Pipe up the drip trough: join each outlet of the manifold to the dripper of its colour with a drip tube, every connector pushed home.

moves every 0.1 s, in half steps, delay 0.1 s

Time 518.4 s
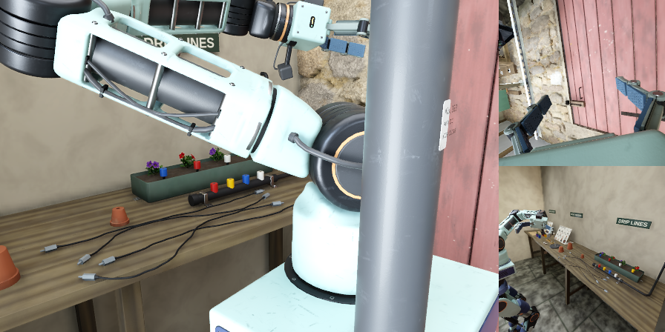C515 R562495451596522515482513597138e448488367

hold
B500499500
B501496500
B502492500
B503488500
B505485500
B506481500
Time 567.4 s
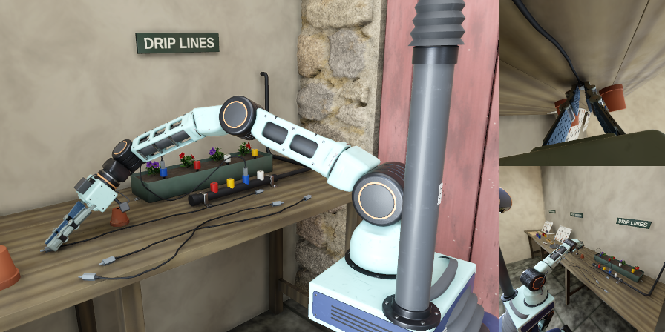C515 R377607488440566454560500420013e497535491

R508470507501498502500
R521446515509496506500
R534428522518494511500
R551420532529492516500e570406508
R565422541539490519500
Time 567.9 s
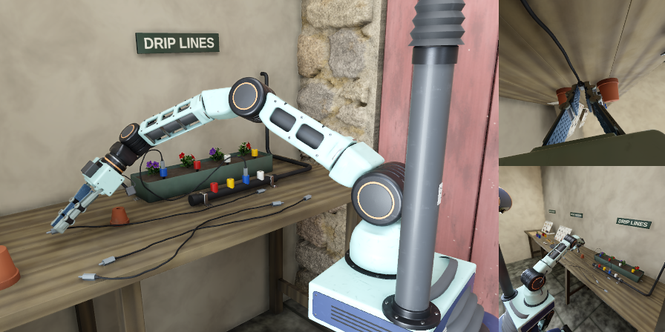C515 R382594492437566459562512423013e503524492

R573436545543488518500
R575450547544488515500
R575460551547488513500
R574468550547486510500
R574476550549486506500
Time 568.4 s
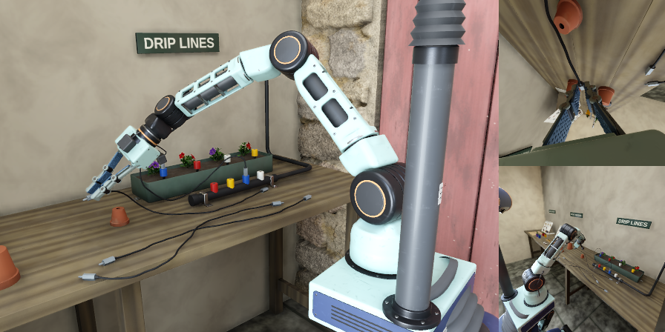C515 R403579505429568481564551443013e526500491

R574480550550486503500
R573484548548486501500
R572488546548486497500
R570492548548486494500
R570494548547486490500
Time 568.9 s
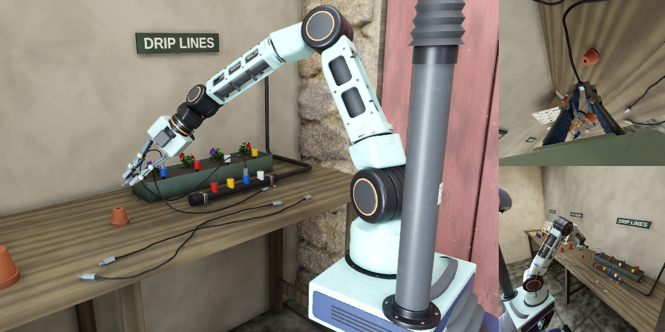C515 R423574519428570505568571482013e543488484

R571496549548484487500
R570498548546484485500
R573500551546486481500
R574500550543486478500
R575502551541484475500
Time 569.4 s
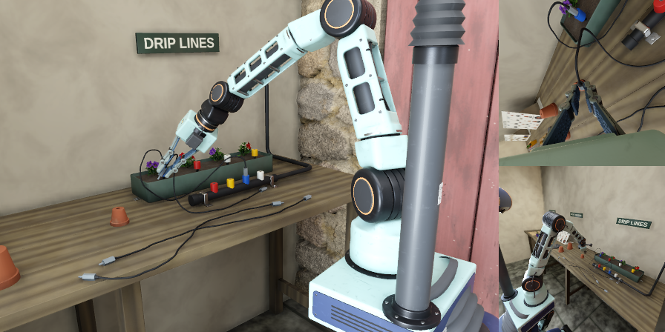C515 R442574532436572527577560523013e552482474

R579504556541484472500
R580506558539484471500
R582508561535484469500
R582516571533484468500
R574524577529486469500
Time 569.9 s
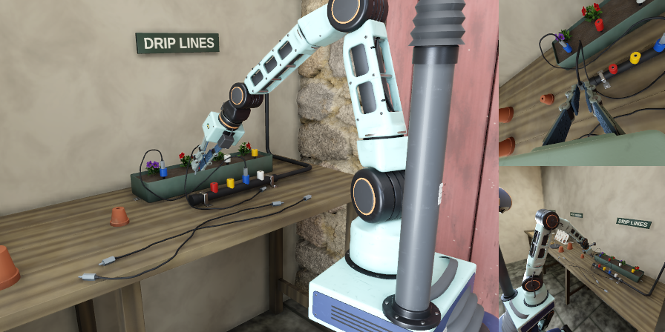C515 R465575549450574545582524552013e555479467

R550532577523488473500
R522538573515492479500
R499532553509496488500
R491522532
R492508513
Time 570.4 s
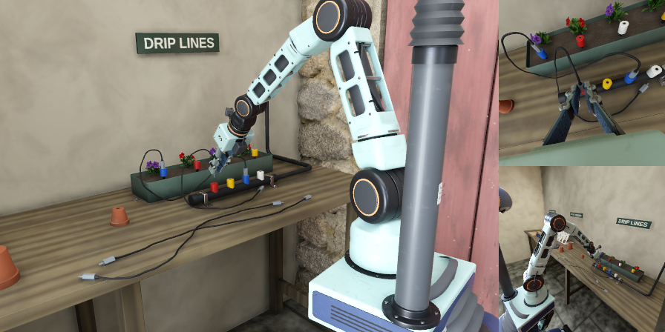C515 R473584567459575552579500561013e549482475

hold
hold
hold
hold
hold
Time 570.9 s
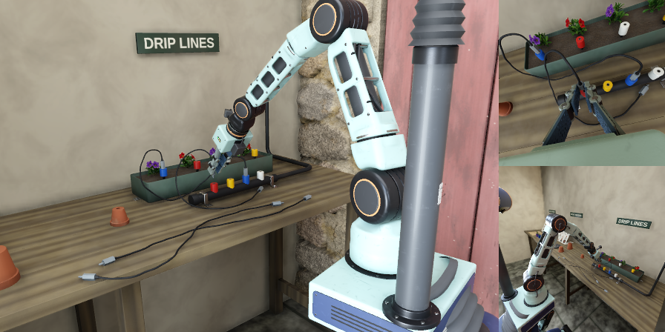C515 R472584568459575553579500561013e548483476

hold
R502510499
R502518499
R500518500
R500514500
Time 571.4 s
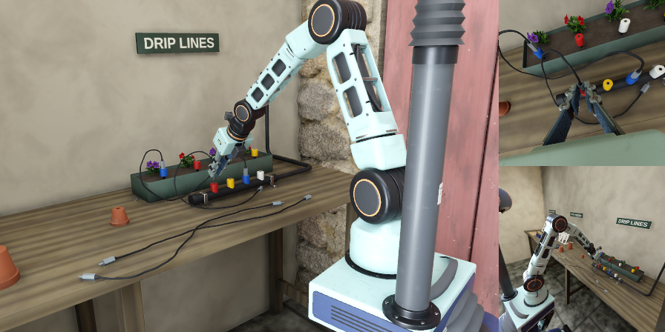C515 R472587568459575553579500561013e547484477

R500514500
R500516500
R500518500
R500520497
R502524496496502498500
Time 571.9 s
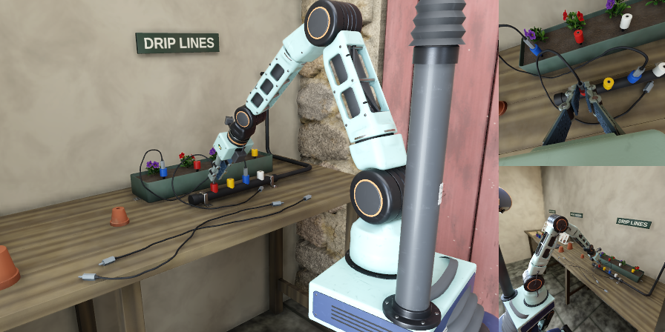C515 R472590568459574553579500561013e545485478

R502526496
R504530495495500496500
R505536494494500495500
R505538494492500493500
R504536495
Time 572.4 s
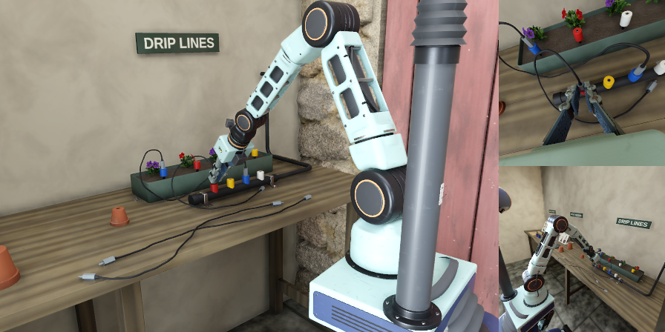C515 R472592568459574553579500561013e543485478

R502532496
R500532497
R500532500
R500530500
R500524500
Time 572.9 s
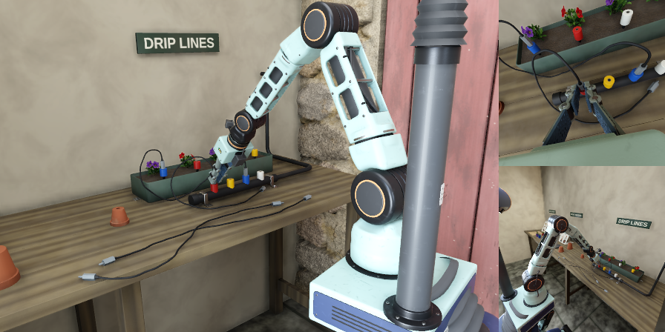C515 R472592568459574553579500561013e543485478

R502516499495500496500
R502508499496500498500
R502502499499500498500
R500498500
hold
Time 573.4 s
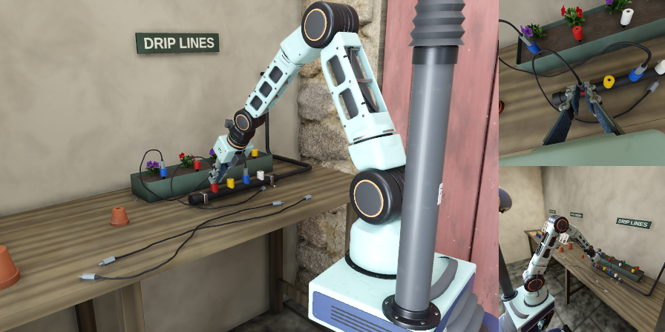C515 R472592568459575553579500561013e543485478

R500496500
hold
hold
R500496500500500500519
hold
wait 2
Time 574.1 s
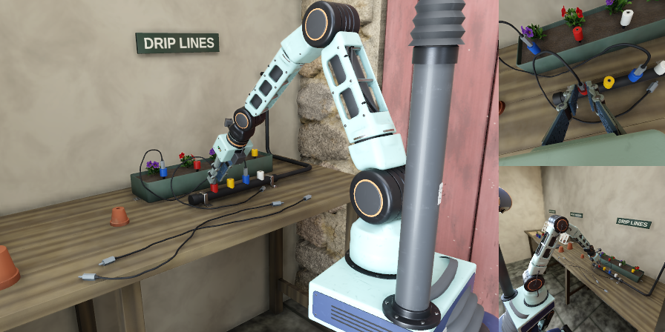C515 R472591568460575552579500561027e544485478

R504496495
R509486488
R517470482502498499500
R528454477505494494500
R531448477511488484500
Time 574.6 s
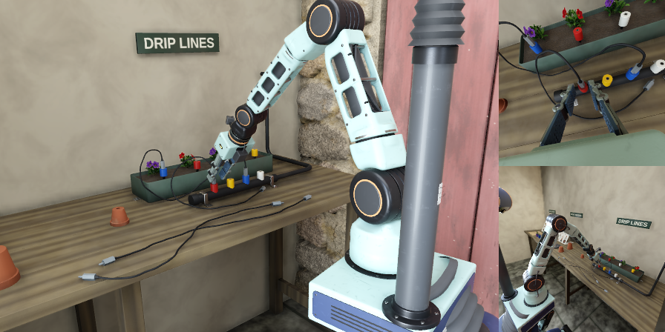C515 R474588566460575553579500561033e547483475

R532454486518480474500e525482459
R528466497521474467500
R528472507521472465500
R526476511521470462500
R527482513520470460500
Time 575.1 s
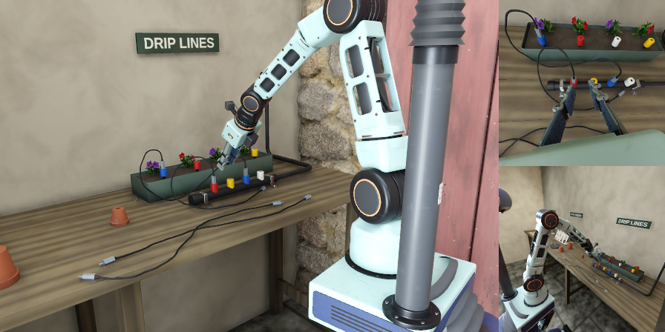C515 R482577563467575558562471573033e553478465

R527490513517472460500
R528494514516474461500
R528496514516472461500
R528500514515472459500
R525504514512472459500
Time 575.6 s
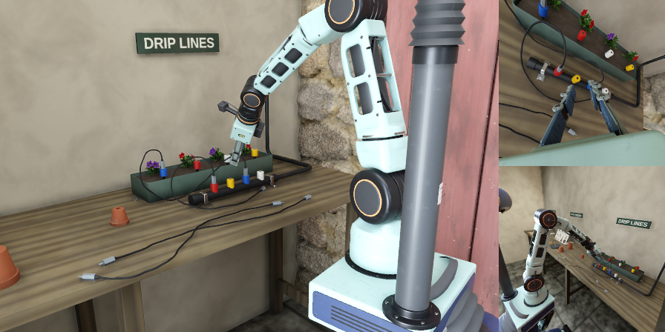C515 R490574566479574563524441577033e553478464

R524508512509472458500
R524512512508472457500
R523514511508474457500
R520518510506472458500
R518520511503472458500
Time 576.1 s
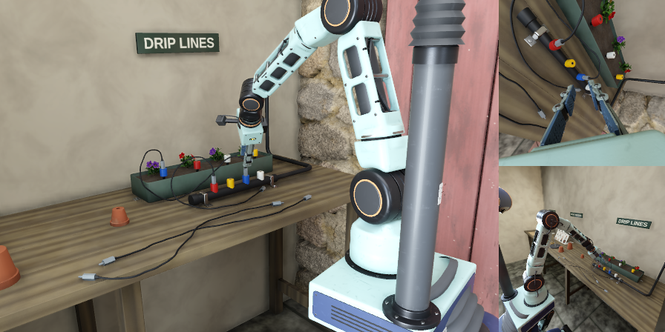C515 R497576570492574567477434571033e551479467

R518522511501474457500
R514526509501474457500
R513528508501472457500
R512530509498472457500
R513530510495474459493
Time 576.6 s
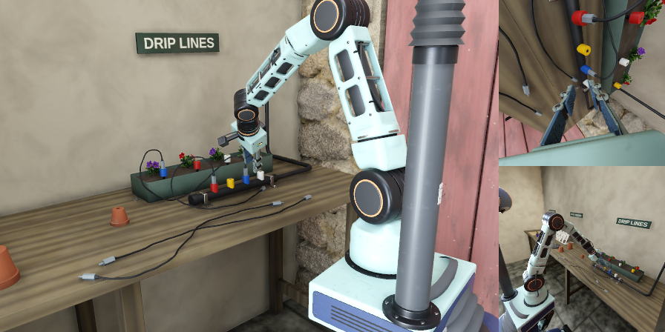C515 R501583573505574568435451558032e547482473

R511534512492474459500
R510532513493474460500
R508532511493476463500
R508530514492480469500
R508532514493484473500
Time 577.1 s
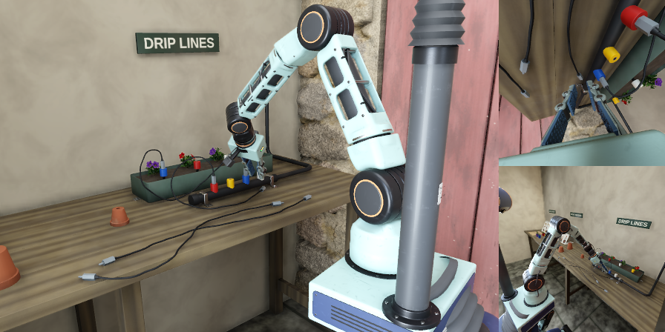C515 R504592576517573566410485540026e541487481

R506530515494488482500
R506528515
R507520512
hold
hold
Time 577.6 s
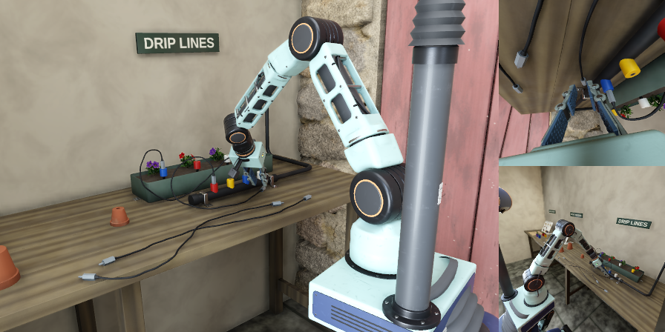C515 R506599580522574564405500532026e537492487

hold
hold
hold
R502508509
R505518516
R507526522
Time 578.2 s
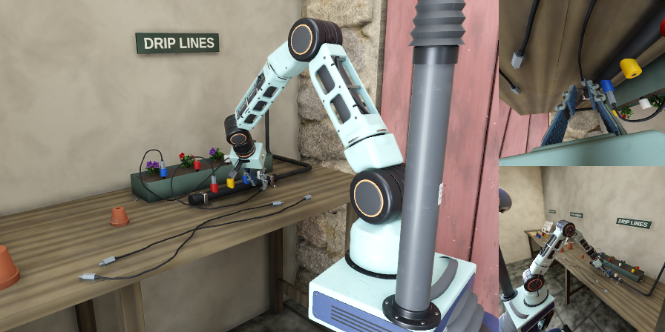C515 R506600581522573564405500532026e537492488

R508526524
R511524522
R513520518
R515512506
R519504499
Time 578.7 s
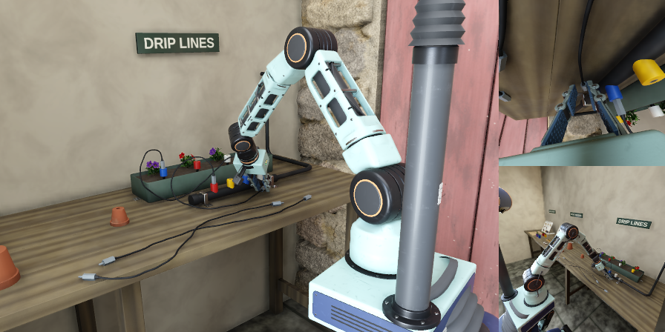C515 R509607587522573564405500532026e536496493

R521500495
R516500498
R509502498
hold
hold
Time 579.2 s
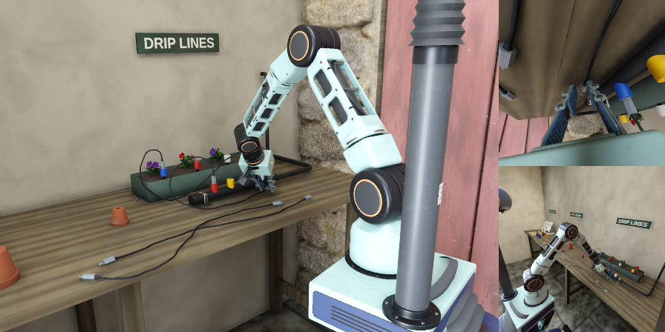C515 R513607586522573564405499532026e537495492

R500500500
hold
hold
hold
R500500503502506499500
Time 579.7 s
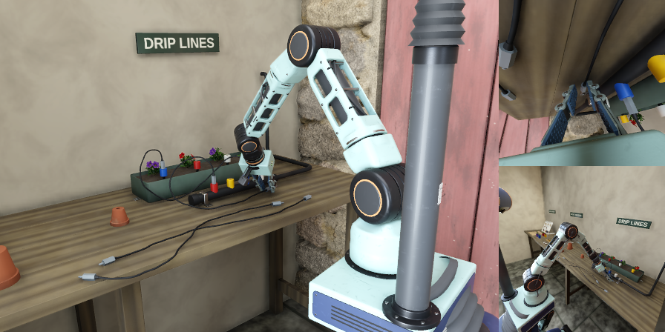C515 R513607586522573564405500532025e537495492

R499500506502512499500
R498502507500516500500
R499500508500520500500
R499500508500522500500
R499502508500522500500
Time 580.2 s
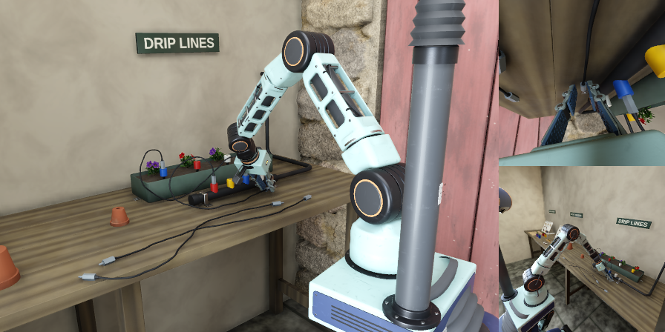C515 R512607588531573561411500545026e534498494

R499500508500518500500
R499500506500512500500
R500500503500508500500
hold
hold
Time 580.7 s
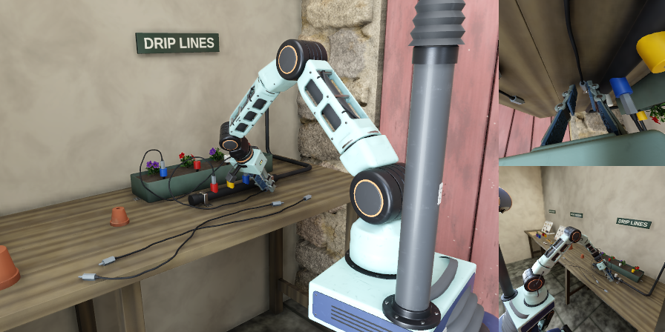C515 R512607589538573556418500557026e531503498

R500500500500498500475
hold
hold
hold
hold
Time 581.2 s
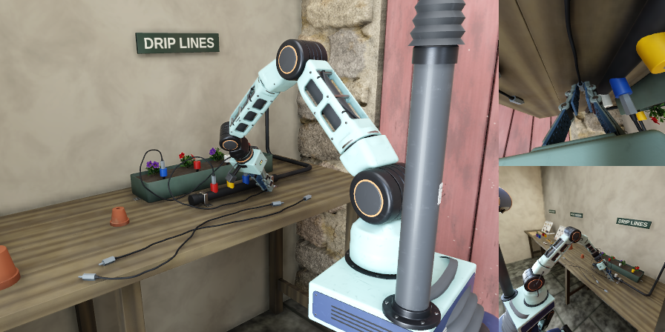C515 R512607589538573556417500556014e531503498

hold
hold
hold
R499486498
R496470495501502502500
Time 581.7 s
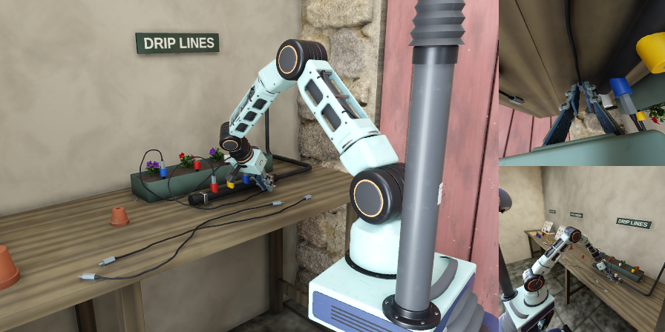C515 R512607589538573556417500556013e531503498

R492450493507508510500
R488438494514514519500
R485428494520518530500e528460464
R484430495522522536500
R480434497520522540500
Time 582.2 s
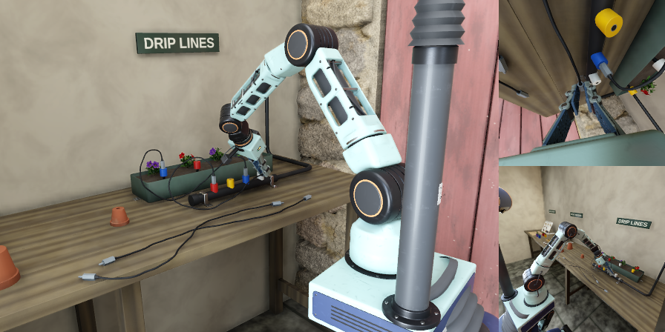C515 R509591587531573561426478564013e536495491

R476440498518522541500
R477444499517522542500
R474448502516524545500
R471454501513522545500
R468458501511522544500
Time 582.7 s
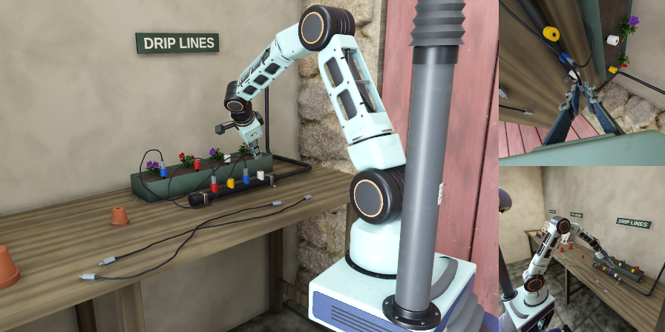C515 R503575587515572568458443570013e542487481

R467462502509522546500
R462466503506522545500
R460472503505520546500
R457476502502520546500
R455482503500522547500
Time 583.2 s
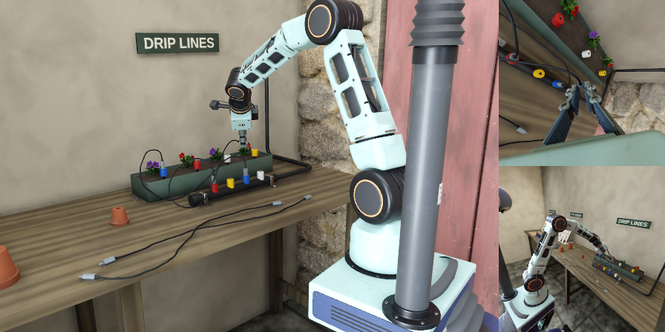C515 R492566587498571571502429571013e545484476

R452488503497520547500
R451494504495520546500
R449496505493520548500
R446502505490520547500
R446504505487520547500
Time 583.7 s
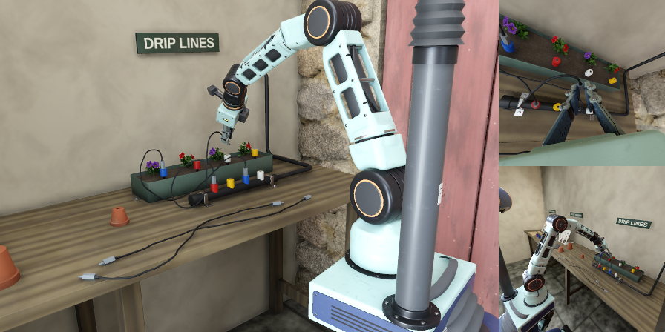C515 R479563589481569569546444569013e544484476

R445508506486520545500
R443514507483520545500
R442520516482518543500
R445526523481518541500
R451532531482514533500
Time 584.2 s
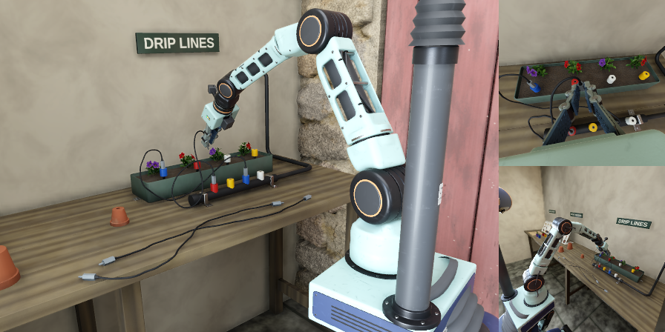C515 R463567591464569564575481563013e541488483

R459532535486510525500
R471528531494506515500
R482518523
R491506512
hold
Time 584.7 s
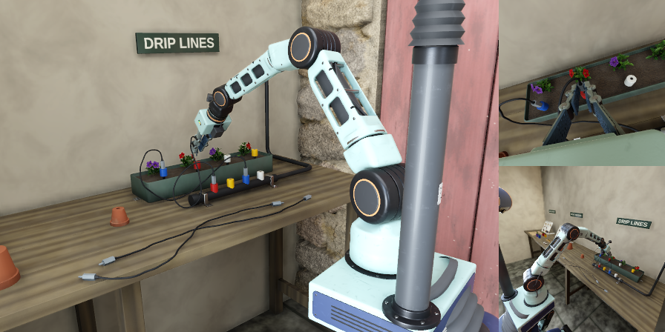C515 R454574599458568560581498559013e538497494

R500500500500500500500
R502500499
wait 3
R500508500
R500516500
R500518500
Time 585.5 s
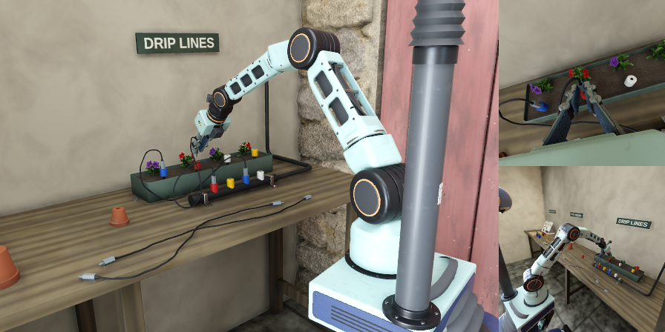C515 R454574599458568560581498559013e537497495

R502514499
R500514497
R499516498
R498518501
R500520500
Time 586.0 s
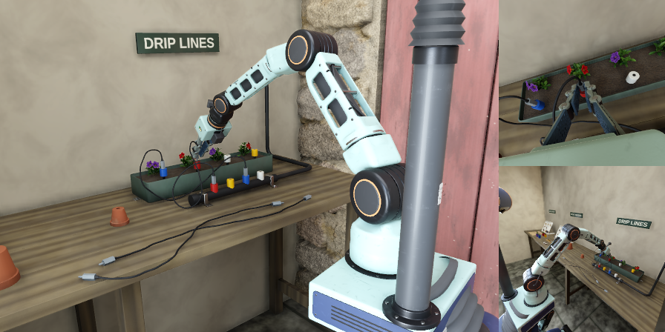C515 R455579599458568560581498559013e536498495

R502526499
R502532496495500496500
R504536495
R504542495
R504546495491500494500
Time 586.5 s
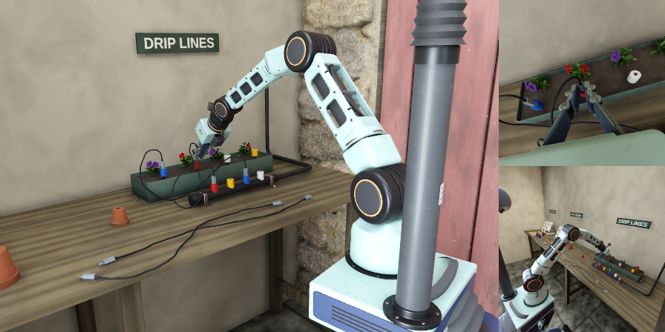C515 R454580599457566561581498559013e535499495

R503546498
hold
R502540499
R500540500
R498538501
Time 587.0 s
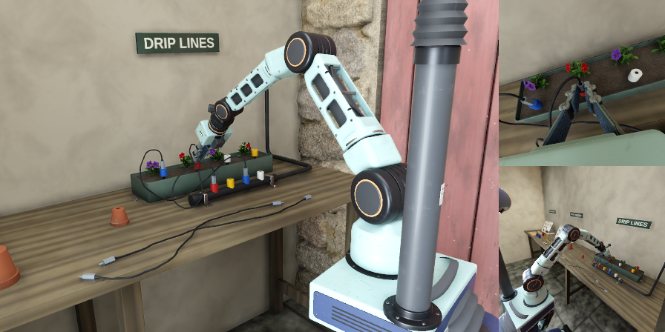C515 R454581599457566561581499559013e535499496

R500530500494502495500
R500520500
R502508499496500498500
R502500499
R502496499499500498500
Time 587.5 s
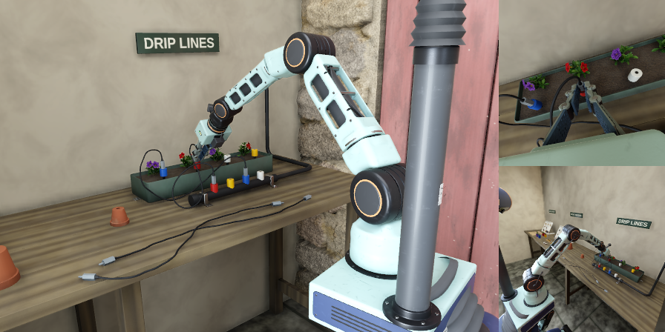C515 R454582599457567561581499559013e535499496

R500494497
R502492499
hold
hold
R502492499500500500519
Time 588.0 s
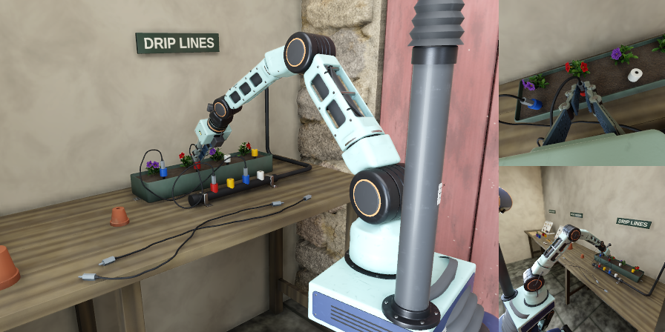C515 R454582599458568560581499559013e536499496

hold
hold
hold
hold
hold
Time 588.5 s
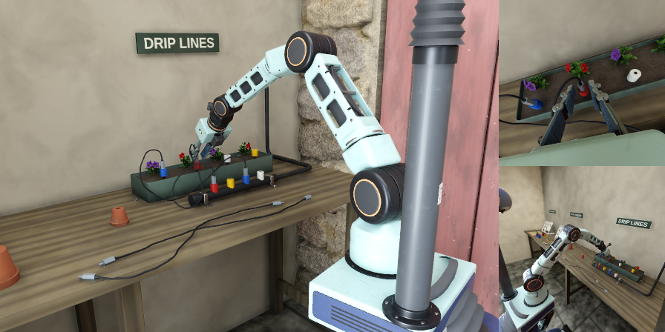C515 R455581599458568560581499559033e536499496

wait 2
R500502500e483498488
Re477498482
hold
R502496499e488496487
R506488491
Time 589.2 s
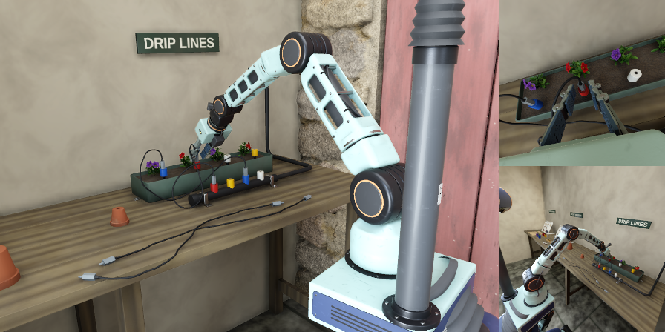C515 R455581599458568560581499559033e533499494

R509474478502498499500
R515454459504494495500
R512440439507488492500
R506438421512474483500
R499446411517464475500
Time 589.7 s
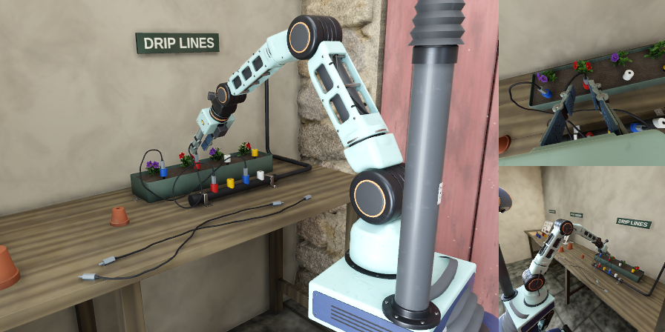C515 R457569588456567560576492564032e537491484

R491456410518460474500
R485466409519458476500
R484474415521458475500
R484480418523458473500
R482486419523456473500
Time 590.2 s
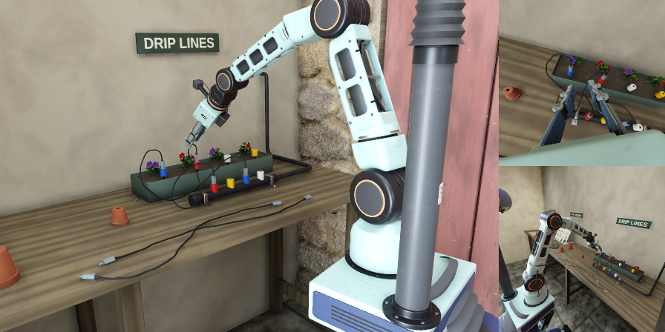C515 R455559564450567556542463583033e547481469

R482488421522456476500
R482490426521458477500
R482492426523458478500
R485494429523458478500
R485496429523458478500
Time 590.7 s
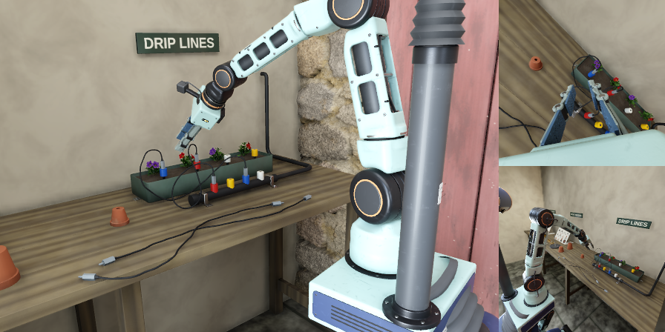C515 R451556543444567550497439579033e553477460

R483496430525458479500
R483498430527458480500
R484500432527458480500
R484502432526458481500
R486504434526460481500
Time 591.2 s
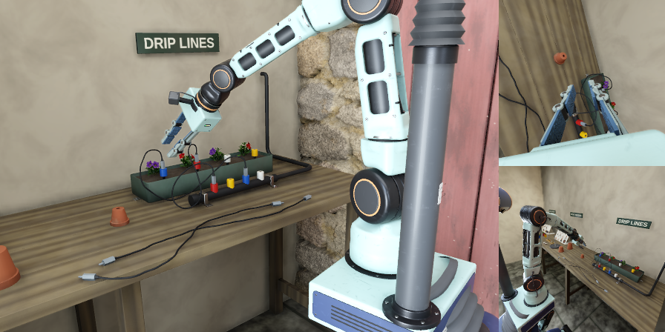C515 R447556523439566543456426551033e557475452

R486506434527458483500
R484508432527458483500
R484510432529458481500
R483512433530458483500
R483514430529458486500
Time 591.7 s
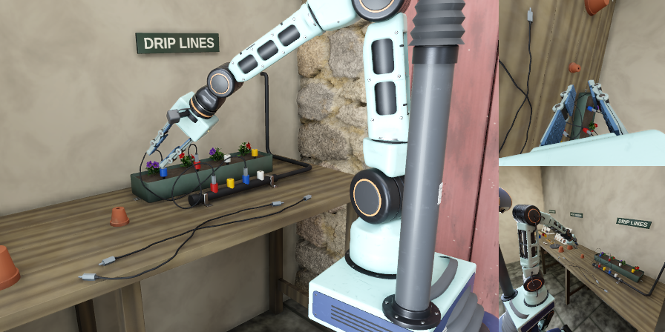C515 R443558505435566537431428508032e560475445

R486516434529458486500
R484520432531458485500
R483522433529460486500
R484526432529460486500
R485528436529460489500
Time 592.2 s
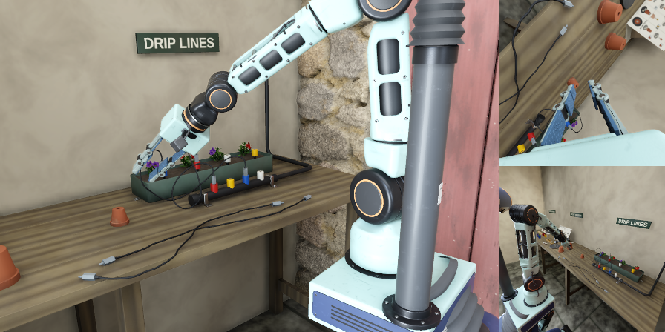C515 R439563486431566530428443460032e560475443

R486532441527462490500
R485532446524468492500
R487532450521470492500
R489530456520472493500
R487538452522470493500e475506533
